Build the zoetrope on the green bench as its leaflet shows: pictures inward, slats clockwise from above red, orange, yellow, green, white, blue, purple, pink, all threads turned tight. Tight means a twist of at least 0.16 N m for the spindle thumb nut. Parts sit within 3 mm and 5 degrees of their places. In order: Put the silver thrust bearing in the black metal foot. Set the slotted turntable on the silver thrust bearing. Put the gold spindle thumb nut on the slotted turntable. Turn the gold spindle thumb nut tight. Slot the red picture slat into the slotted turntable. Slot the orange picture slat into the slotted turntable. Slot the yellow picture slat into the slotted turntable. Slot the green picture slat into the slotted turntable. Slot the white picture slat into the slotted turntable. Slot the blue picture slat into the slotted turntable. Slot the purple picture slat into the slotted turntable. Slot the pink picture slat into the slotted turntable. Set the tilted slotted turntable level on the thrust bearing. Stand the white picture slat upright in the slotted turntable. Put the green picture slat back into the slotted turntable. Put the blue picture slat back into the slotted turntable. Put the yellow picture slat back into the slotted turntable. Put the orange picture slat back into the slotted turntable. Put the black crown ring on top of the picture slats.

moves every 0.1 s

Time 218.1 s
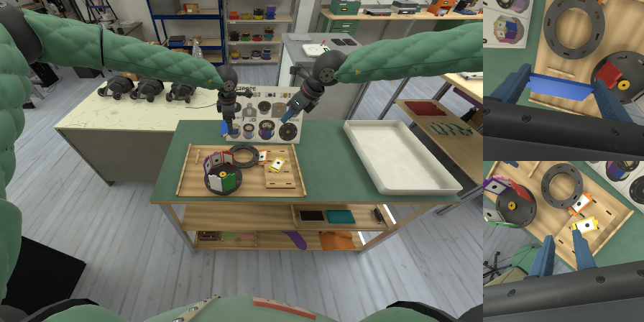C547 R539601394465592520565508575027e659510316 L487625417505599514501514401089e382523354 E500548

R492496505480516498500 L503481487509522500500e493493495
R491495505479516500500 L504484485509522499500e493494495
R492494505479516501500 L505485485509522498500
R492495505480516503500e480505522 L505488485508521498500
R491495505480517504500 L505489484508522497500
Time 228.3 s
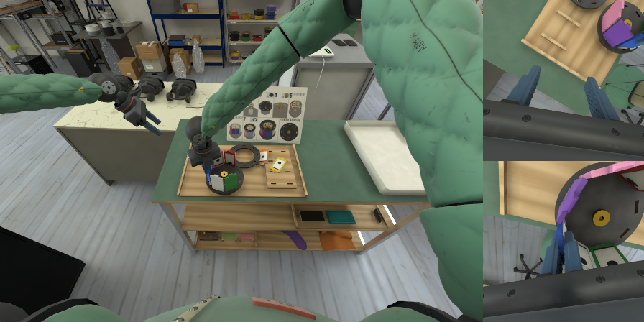C547 R465647370498600504589500545006e559504361 L417618402547587517534500406064e320534294 E500548

R500503499e501517506
R501504499e505520507
R502505499e508524508
R502505498e506522507 L502498499
R501503498e502517505
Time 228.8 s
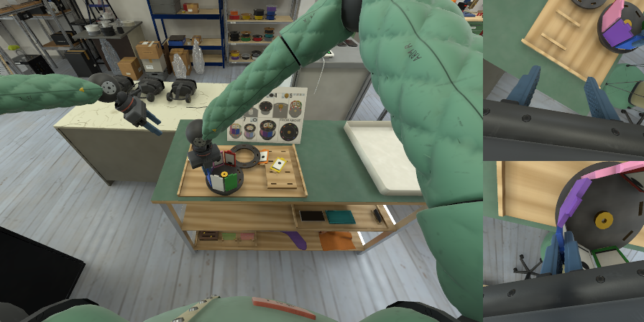C547 R465650370498600504589500545006e562510363 L417619402547587517534500406064e321534294 E500548

Re499511503
hold
hold
R501499499
R502500499501500500517
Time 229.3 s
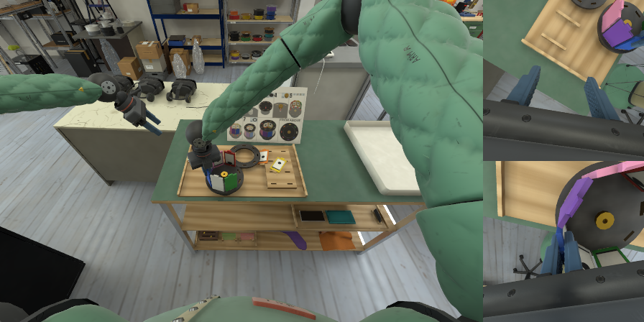C547 R465650370498600504589500545006e562511363 L417618402547587517534500406064e321534294 E500548

R502500499
hold
hold
hold
hold
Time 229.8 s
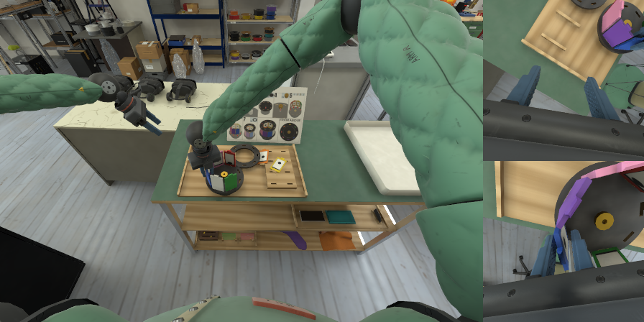C547 R465651370498600505589500545023e561511363 L417618402547587517534500406064e321534294 E500548

R501488498
R501476498
R502463498
R504457497
R513454498502498501500
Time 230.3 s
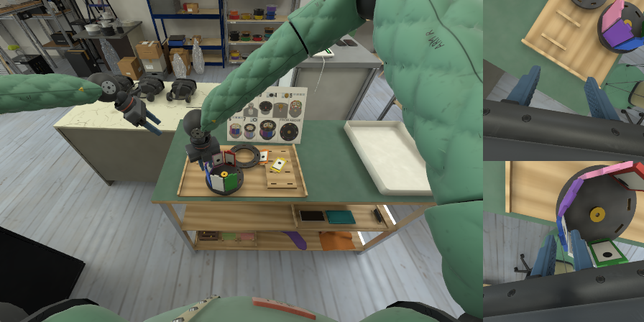C547 R466638369498600505589499545023e566503360 L417618402547587517534500406064e321534294 E500548

R525457500504496503504e532477489 L503498498
R539468503507494504500e542478487 L512499498500499501500
R550478504509493505500e549483485 L524499498500497501500
R555485504509493506500e555490484 L539500498500495501500
R555486505509493506500e558493482 L549500498499494502500
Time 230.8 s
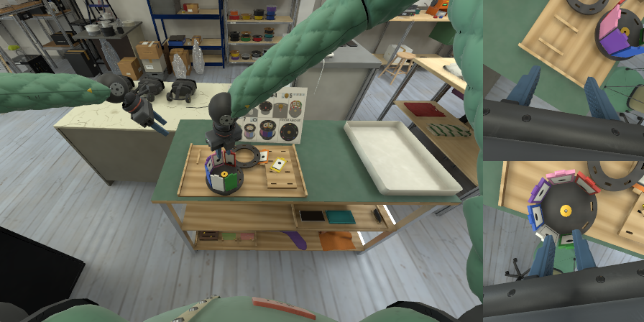C547 R486623371489598517584500554027e591489352 L426619402546587518537500407064e324531299 E500548

R556486506509492506500e560496479 L556500497499493503500
R555487506508492506500e561500477 L557501496499493503500
R554489506506493505500e559504475 L556501495499493502500
R554490506505493504500e558505472 L556500496499492502500e533502541
R555492507504493503500e555507470 L557501495499492502500
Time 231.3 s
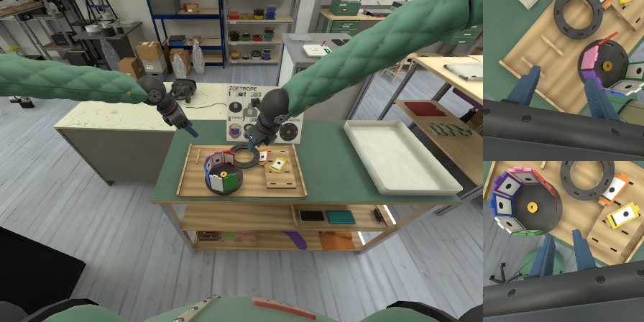C547 R513617375476593527576500565027e623488336 L454620401539589522549500413064e337524319 E500548

R554492509504494503500e550508469 L557501495499493502500
R556494511503494502500e548507467 L558500496499493502500
R556495510502494502500e542507467 L557501496499492502500
R556496511502494502500e540509467 L558502496499492502500
R555495511502494502500e541517467 L557503496499493502500
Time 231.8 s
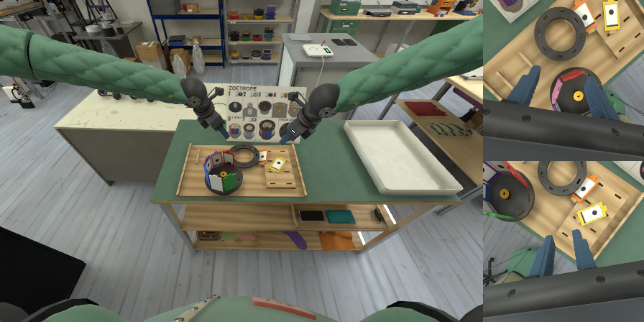C547 R541614381469591529568500573027e649490317 L483621400532591525561500421064e359519339 E500548

R556495511502494502500e545527465 L557506495498492502500
R554496510501494501500e543533466 L555509495498492502500
R550496510501495501500e541541468 L553514495497492503500
R546496509501495501500e540552468 L550518495497492504500
R537496507501496501500e532550474 L547524494496491504500
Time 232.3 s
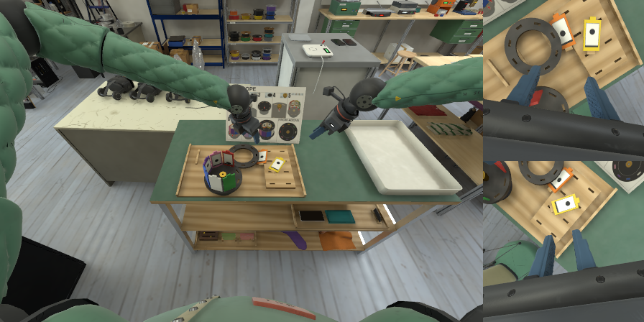C547 R568613388463589527560500580027e673509295 L511628398524594524572500430064e388519356 E500548

R526498505501497501500e520539484 L544529493495491504500
R512497502e509523495 L541535493494491505500
L536538493494492505500
L532540494495493504500
L528540495495493504500
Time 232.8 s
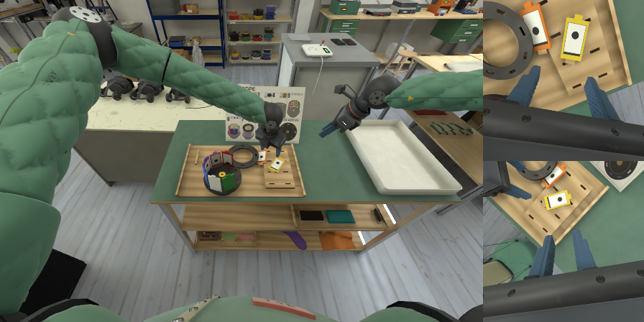C547 R575613389461588527558500582027e679520289 L532647395512598517581500442064e416531366 E500548

L520539499
L512539501499498501500
L504532503500499500500
L502524502
L500513501
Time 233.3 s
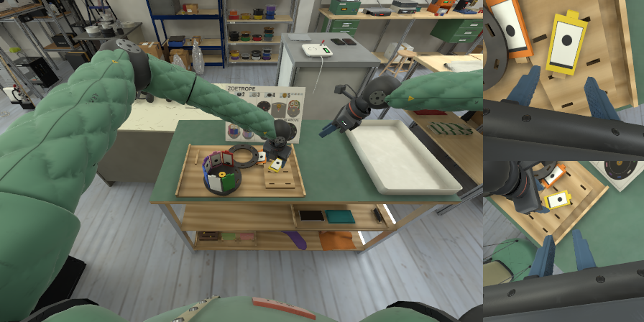C547 R575613389461588527558500581027e679519288 L538666396509599514584500446064e427545369 E500548

L499504499
hold
hold
hold
hold
R497499499 L497499500
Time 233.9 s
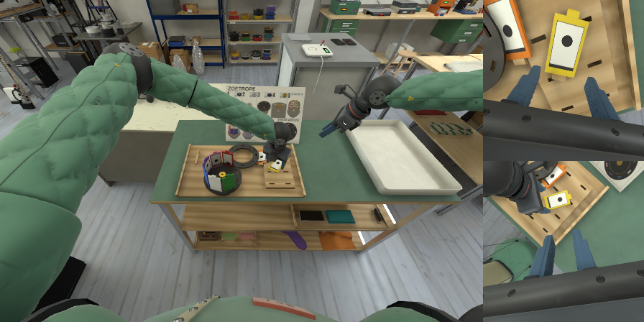C547 R575613389461588527558500581027e679520288 L539667396509599514584500445064e427546369 E500548

hold
R497498499
hold
hold
L499506500
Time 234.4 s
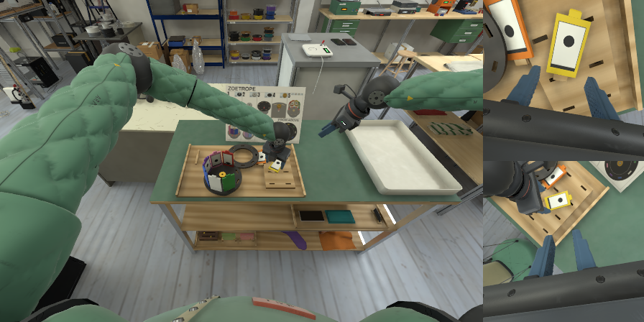C547 R574613389462588527558500581027e679519289 L538667397509599514584500445064e427546369 E500548

L500514501
L500518502
L500516502e511517501
Re496500507 L500513501e510514499
L500509500e508513500
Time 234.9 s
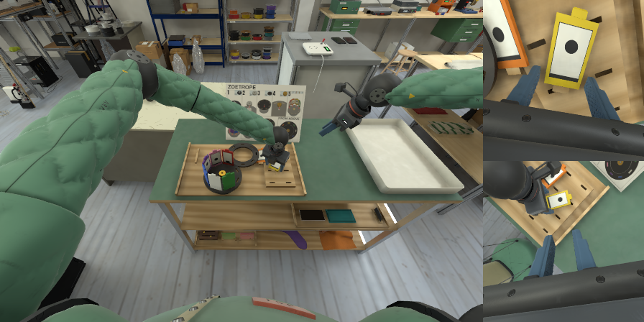C548 R574612389461588527558500581027e678520288 L539675398509599514584500446064e429551369 E500548

L500502499e507508500
hold
hold
L499498500500500499460
L499499499500500499460
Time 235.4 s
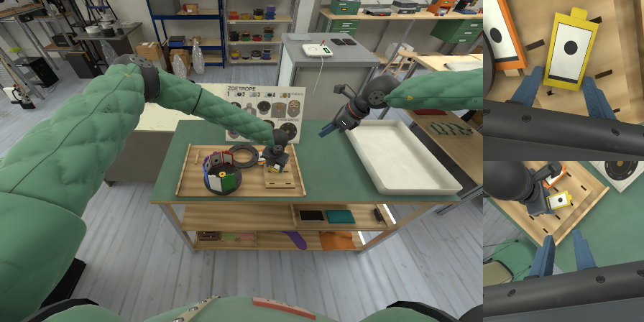C547 R574613389461588527558500581027e678519289 L539677398510599514584500445051e429552369 E500548

L499499499500500500460
L499499498500500500490
L499499499500500500490
L499499499500500500490
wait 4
L499491499
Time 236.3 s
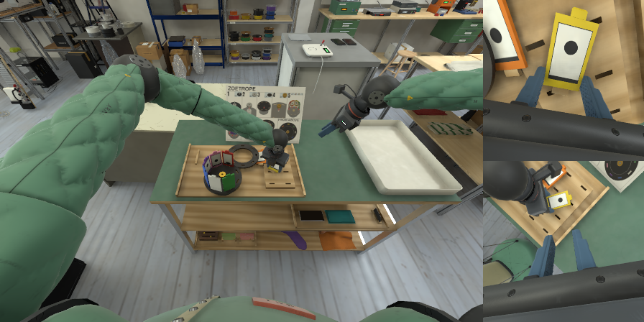C547 R574613389462588527558500581027e678519289 L539677398510598514584500445051e429552369 E500548

L498482499
L494472499502503499500
R497498499 L490464499504505497500
R490495501495501502500e494506515 L485455500505507496500e477474498
R482491505490503505500e491513524 L483448500506509495500e472469495
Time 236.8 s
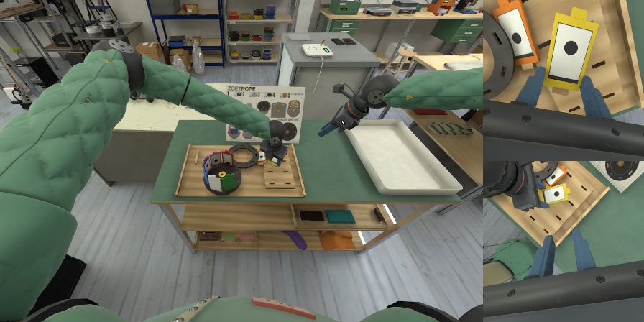C547 R573612390461588525558503581027e678519290 L535662398514597518580500440051e421542368 E500548

R473488510485506508500e488518531 L479445499507510494500e465470493
R468487512482507510500e484515536 L477447498508509493500e458474489
R465486513482507512500 L472451496510508491500e452480486
R464483514482507513500 L468452494511508489500e445485482
R464482514483507514500 L465455491512508487500e436492477
